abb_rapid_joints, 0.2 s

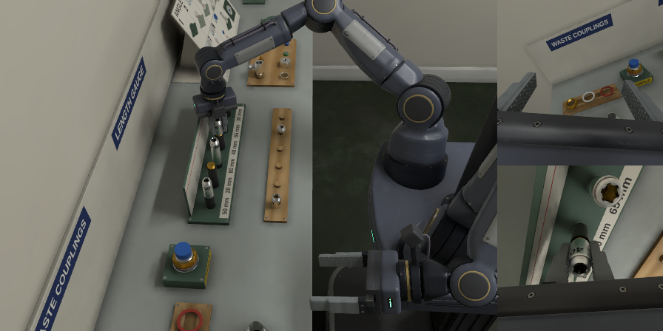R joints 24 55 42 69 -55 76 -90, 590 -252 90, 0 0 -100, -92 -40 0, 24. L joints 59 -31 -5 144 86 60 24, 322 342 321, 98 -7 -21, -15 -89 -43, 110. Torso joints 494. Base. Camera 374 743 1047, 9 -66 -74, -100 -8 -5
T_ROB_R: MoveAbsJ [24.2,54.6,41.8,69.3,-55.3,75.7,-89.6], vmax, fine, tool0;
T_ROB_R: g_MoveTo 24.0;
T_ROB_L: MoveAbsJ [59.3,-31.3,-5.1,143.9,85.5,59.7,24.5], vmax, fine, tool0;
T_ROB_L: g_MoveTo 110.0;
Set_torso [494.3];
Set_base [0.0,0.0,0.0];

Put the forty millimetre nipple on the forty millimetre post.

T_ROB_R: MoveAbsJ [22.5,53.6,38.1,69.3,-52.5,74.2,-61.1], vmax, fine, tool0;
T_ROB_R: g_MoveTo 13.1;
T_ROB_L: MoveAbsJ [59.3,-31.3,-5.1,143.9,85.5,59.7,24.6], vmax, fine, tool0;
Set_base [0.0,-0.1,0.0];
